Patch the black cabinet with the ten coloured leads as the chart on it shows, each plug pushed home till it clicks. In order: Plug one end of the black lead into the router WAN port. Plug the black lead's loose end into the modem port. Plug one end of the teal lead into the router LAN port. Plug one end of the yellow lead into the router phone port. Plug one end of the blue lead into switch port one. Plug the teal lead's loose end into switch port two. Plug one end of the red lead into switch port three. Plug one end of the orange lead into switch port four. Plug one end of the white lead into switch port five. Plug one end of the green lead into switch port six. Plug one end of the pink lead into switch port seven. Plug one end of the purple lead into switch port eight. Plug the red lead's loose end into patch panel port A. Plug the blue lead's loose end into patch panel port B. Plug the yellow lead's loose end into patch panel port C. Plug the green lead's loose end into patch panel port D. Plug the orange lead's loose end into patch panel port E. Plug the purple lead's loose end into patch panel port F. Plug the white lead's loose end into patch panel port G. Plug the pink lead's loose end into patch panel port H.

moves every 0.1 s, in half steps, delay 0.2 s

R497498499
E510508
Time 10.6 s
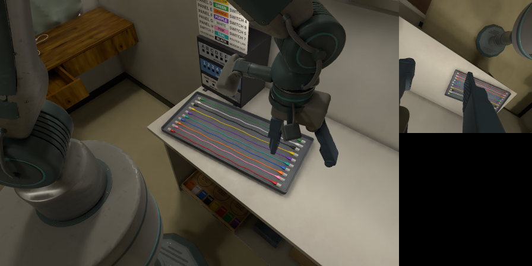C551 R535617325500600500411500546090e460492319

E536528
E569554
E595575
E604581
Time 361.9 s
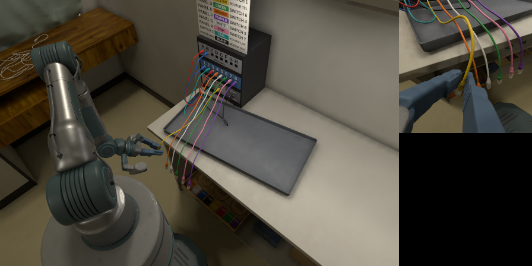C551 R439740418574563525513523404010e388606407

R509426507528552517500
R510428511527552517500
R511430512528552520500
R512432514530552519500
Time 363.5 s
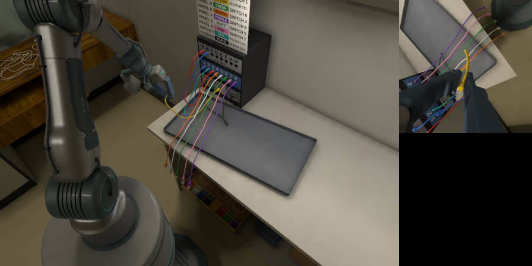C551 R458682446538592505410536523010e426554376

R561492587525532513500
R562492589524528509500
R563492587522524507500
R564492588522520506500
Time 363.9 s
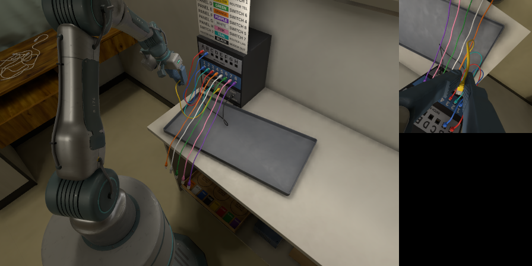C551 R471680465530595513417519552010e435559381

R565494586523518506500
R564496582522516506500
R553500565514510501500
R540504545
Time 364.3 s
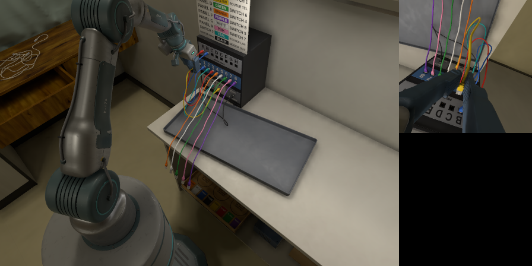C551 R485679484527594522426506567010e442568389

R522502521
R508498506
hold
R499498496501500501500
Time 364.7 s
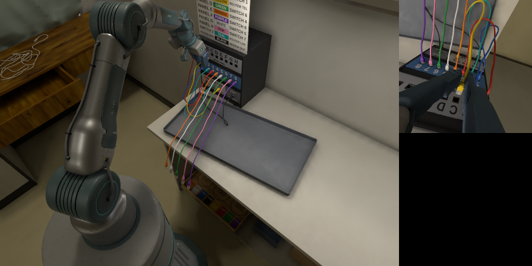C551 R492680493528593525428503569010e447576394

hold
R500498497
hold
hold
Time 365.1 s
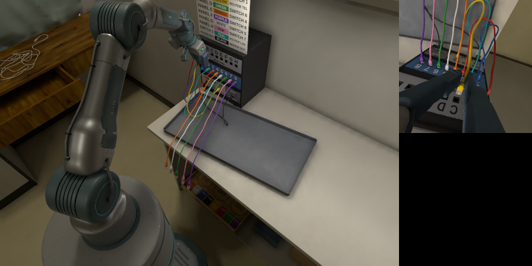C551 R492680493527593526428502569010e447576394

R510496507
R518494519500502503500
R519496520
R515498513
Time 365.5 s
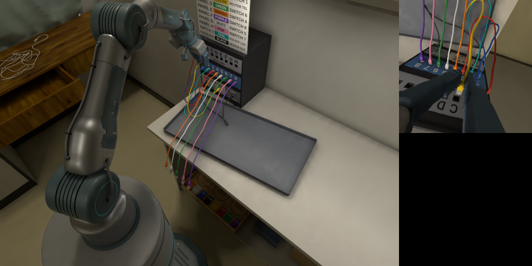C551 R493680495527593526428502569010e448577395

R511496506501500499500
R508496503
R507496504
R507496504
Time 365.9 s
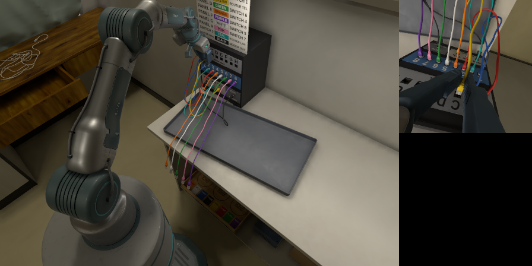C551 R496680498527593525428502570010e450582397

R507496504
R506496503
R504498502
hold
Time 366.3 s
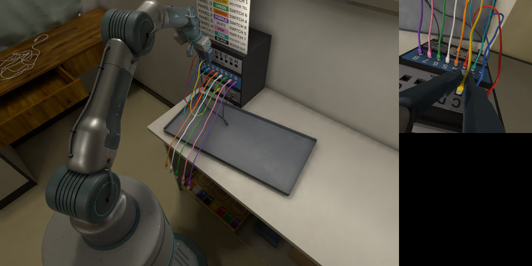C551 R498680499527593525428502570010e450583398

hold
R506496503
R510496507
R513496510
R514496512
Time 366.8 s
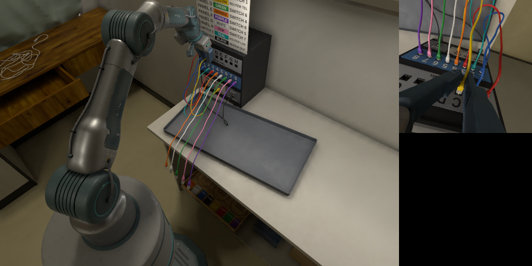C551 R498680500527593525428502570010e451584399

R514496512
hold
hold
hold
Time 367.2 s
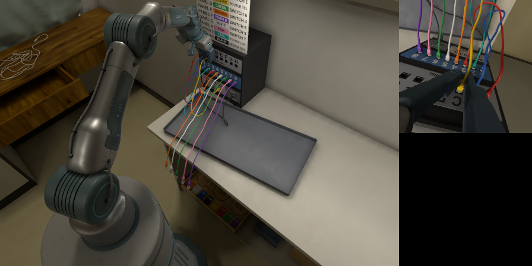C551 R499680501527593525429502570010e452587400

R510494507
R513494510
hold
hold
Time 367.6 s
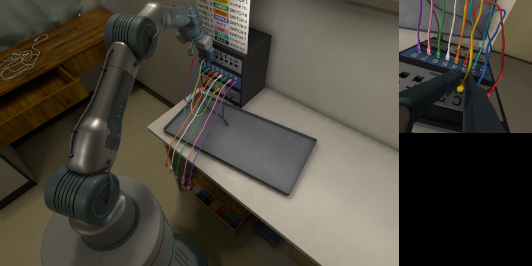C551 R499680501527593525429502570010e452587400

R506494503
R499494496
R497494494
hold
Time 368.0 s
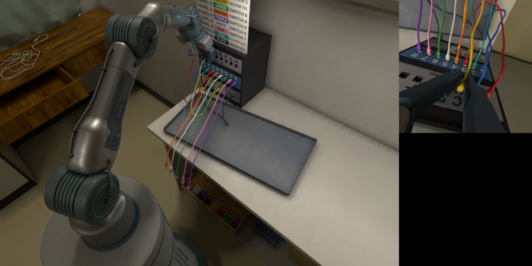C551 R499680501527593525428502570010e452587400

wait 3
R499494493500500500510
R499494493500500500506
hold
hold
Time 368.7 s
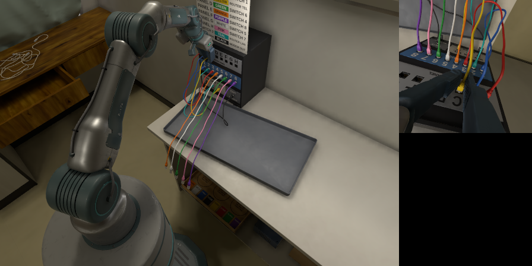C551 R499680501526593525428502569010e451585399

R500496497
hold
R497492497
R494482494
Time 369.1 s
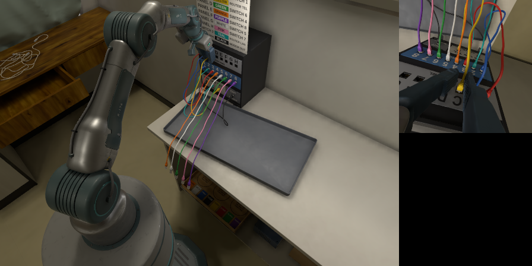C551 R499679501527593525428502570016e451585399

R487460490
R485438484
R468446467496498498514
R445480442486494500500
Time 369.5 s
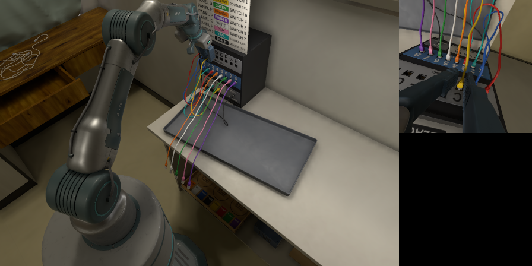C551 R498676500527593525428502570016e450583398

R427512428477490502500
R422524425474488501500
R421530422473486499500
R421532422473482495500
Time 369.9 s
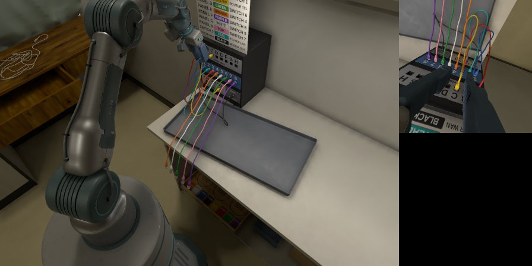C551 R488671490526595519425507566030e445573393

R422532423474480494500
R423532424472478494500
R425532426473474493500
R426534426472470490500
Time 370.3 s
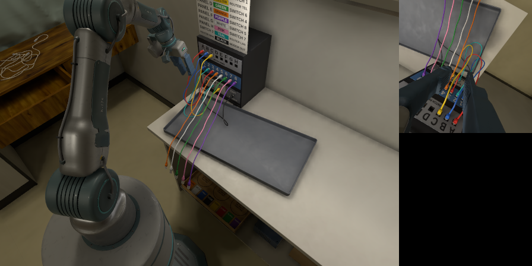C551 R471678475527596504418521554030e436568390

R428532425472466487500
R428532425470462484500
R427532428469458482500
R426530429471454482500
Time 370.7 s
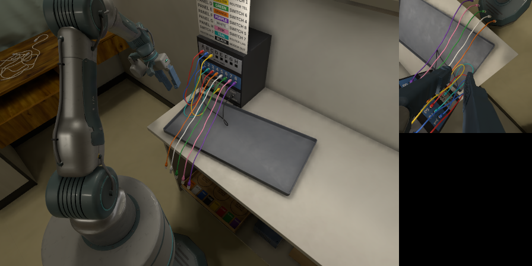C551 R455685459535593492411536529030e427565389

R427528432471452482500
R430526434473450482500
R434526438475450479500
R438524441474450479500
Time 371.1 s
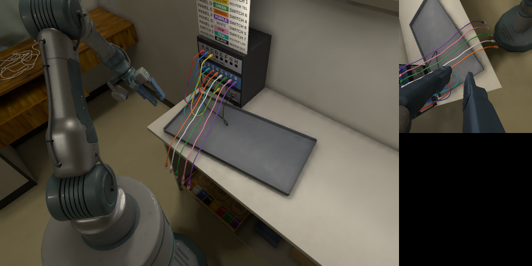C551 R439692445552585487414551490030e413566389

R442524445475448481500
R444526450477448481500
R447526455478448480500
R451526459479448480500
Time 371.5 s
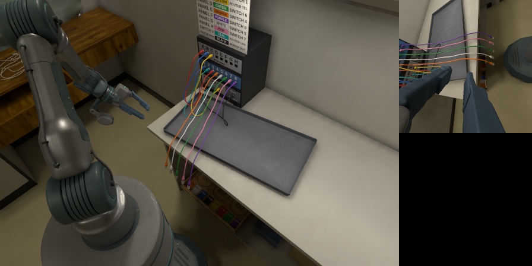C551 R426698433568574495435557450030e398568388

R455526462478448482500
R458528465479448481500
R462530470478446479500
R466532474479446479500
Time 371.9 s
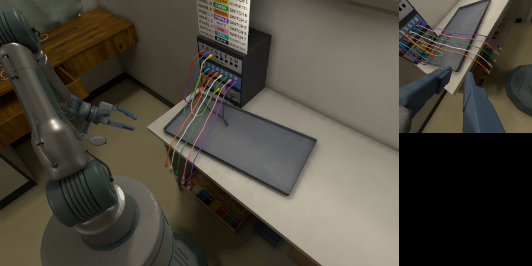C551 R415704424576563513469553421030e382573386

R470536477479448480500
R474540482478448480500
R480546487477448481500
R485554491477448481500
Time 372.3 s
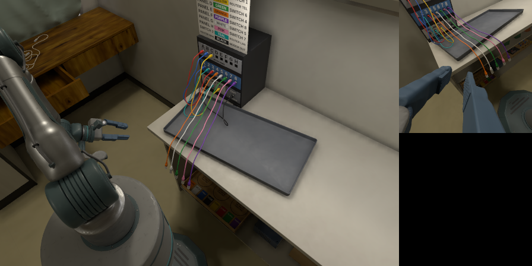C551 R408711419576555534511541409030e368582383

R487568493476448483500
R488580496473448485500
R491568496478458489500
R497534497
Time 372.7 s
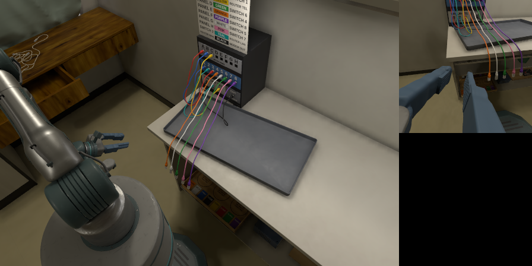C551 R404724417567552553550521416030e359594384

R499506497497496501500
R499496497499500502500
hold
B501497500
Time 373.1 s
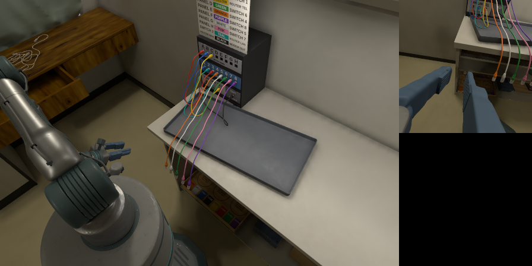C551 R403733417559555559566510425030e356603386

B504488500
B508475500
B512462500
B516452500
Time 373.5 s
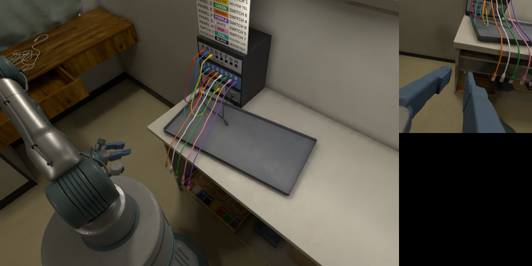C551 R404733416559555559566510425030e358602385

R503498499 B519445501
B520441501
B519440500
B518443500
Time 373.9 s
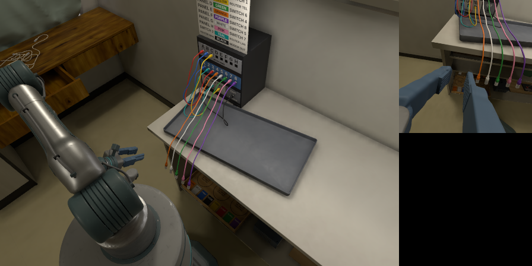C551 R422733407559555559566510425030e376602376

B517449500
B514458500
B510469500
B506482500
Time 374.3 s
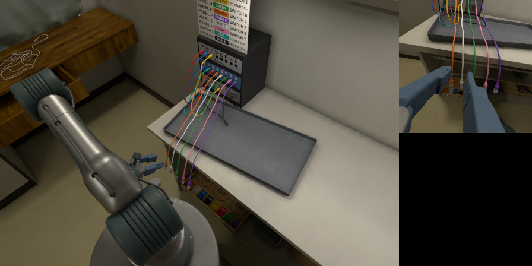C551 R445733395559555559566510425030e399602365

hold
hold
hold
hold
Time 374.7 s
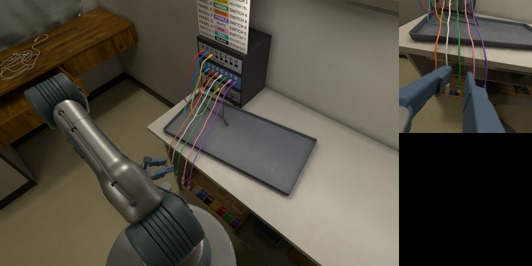C551 R454733391559555559566510425030e407602361

hold
hold
hold
R492542497488480497500
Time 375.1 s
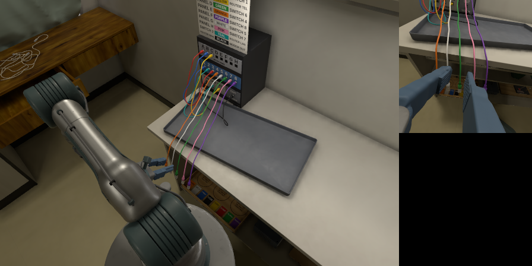C551 R453733391559555559566510425030e407602361

R486578496478464493500
R491564495484472495500
R496524499493488498500
R499502498498496501500
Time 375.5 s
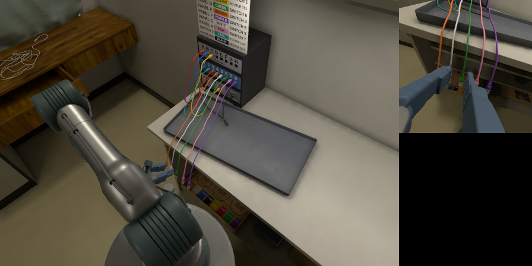C551 R451743391551559562577501436030e406609363

hold
hold
hold
hold
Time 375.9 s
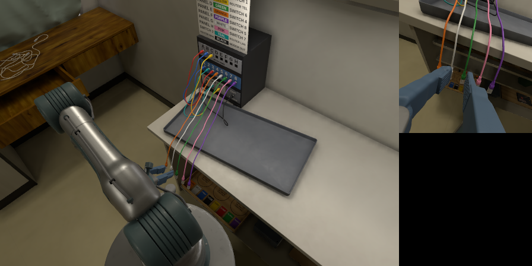C551 R451745391549560563578500438030e406612364

hold
R502498499
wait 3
R513508503491492505493
R525518508483482511500
R532524513479480516500
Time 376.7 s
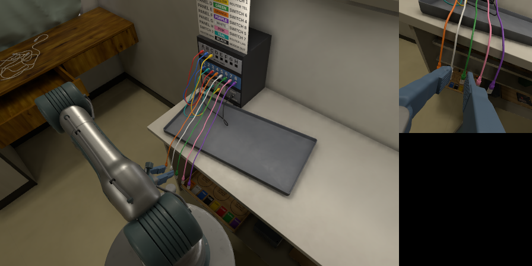C551 R451745391549560563578500438030e406612364

R530526516483484517500
R524526518490492511500
R517524520496498505500
R510522520
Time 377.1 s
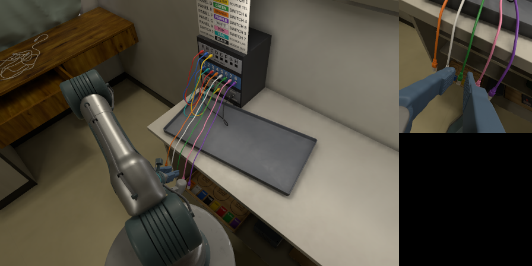C551 R457750394535572559585501448023e422610375

R509520518
R503514512
R494502506
hold
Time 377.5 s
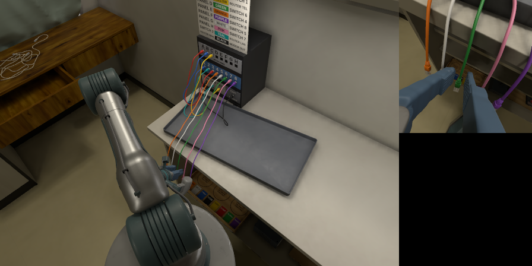C551 R460755399533574558586502449023e428614380

R497496499
hold
R499498498500498500477
hold
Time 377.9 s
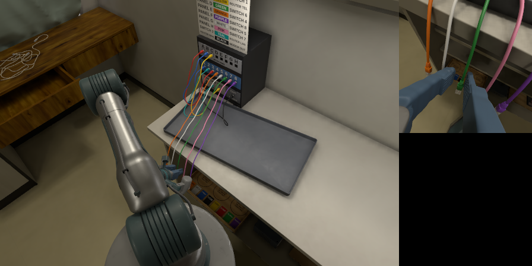C551 R459756400533574558586502449023e428615380

hold
hold
hold
hold
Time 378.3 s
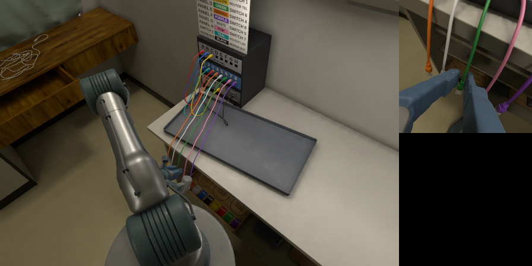C551 R459756400533574558586502449010e428615380

hold
hold
R501462495511524503500
R502428492524546504500
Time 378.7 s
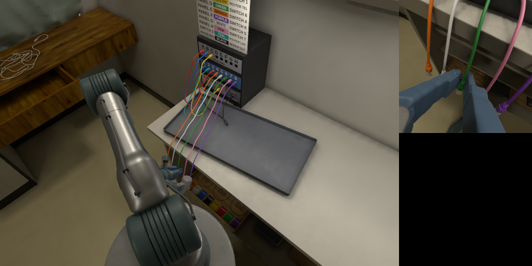C551 R459756400533574558586502449010e428615380

R499414491529554506500
R501418496531554509500
R504420501530554513500
R506422506531554514500
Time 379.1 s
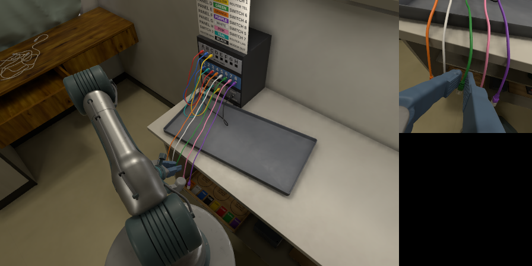C551 R459745399545568558571512430010e421606374

R508426509531554515500
R508430511530552517500
R510432516530550518500
R510436517529550518500
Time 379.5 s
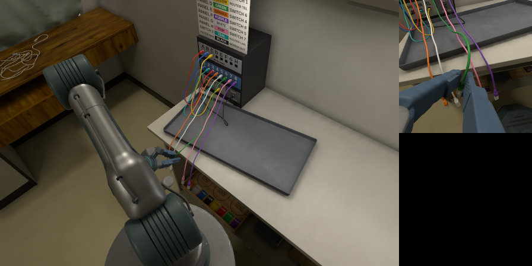C551 R460729400561561551536536414010e420593367

R509440516528552519500
R508440518528552521500
R510440522529550523500
R512442523529550523500
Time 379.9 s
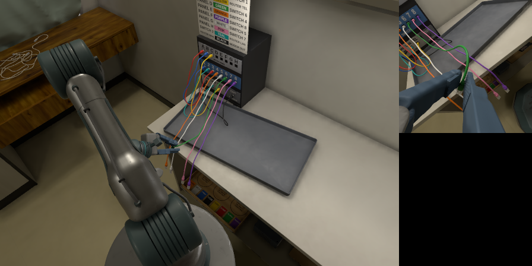C551 R462715404569561539497557418010e426582363

R512442529528550523500
R513440534528550523500
R516440538527548524500
R517440541529548525500
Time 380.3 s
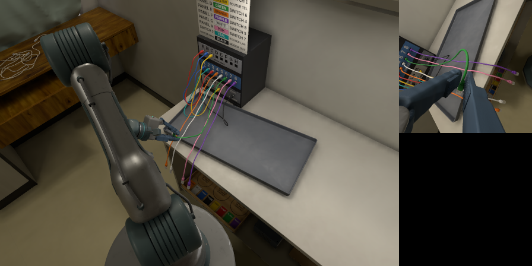C551 R464703410570566526458568440010e435572360

R518440548529548526500
R519442553528548527500
R521448559528548525500
R523454564527548526500
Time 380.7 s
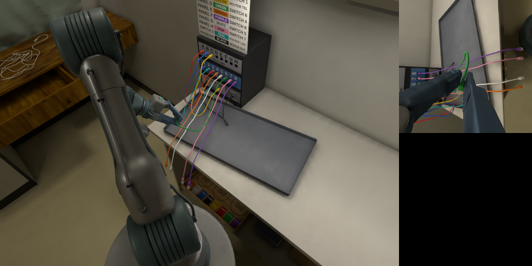C551 R467691419565575516430566475010e446564357

R526464572525548527500
R528474581525548529500
R533484590524544528500
R536490597523540526500
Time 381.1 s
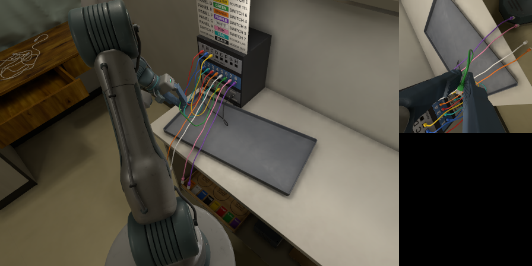C551 R472682434553584509416552515010e455562359

R536492600523534523500
R536494602524530519500
R539494601523524516500
R541494601522520515500
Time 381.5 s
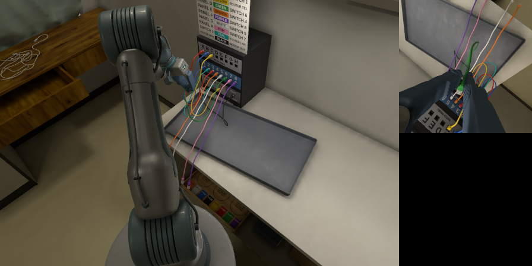C551 R480680455539592509418530548010e463569367

R542494599523518514500
R543496595523516511500
R540500573517510505500
R535504546
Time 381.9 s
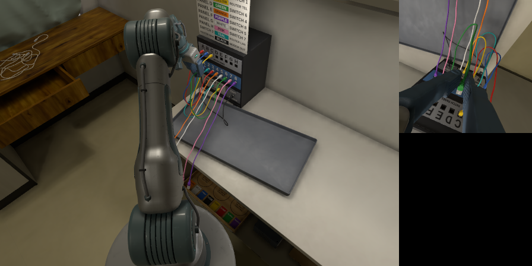C551 R488679477530594518425512565010e470581376

R520502522
R508500506503498500500
hold
R499496496500500500500
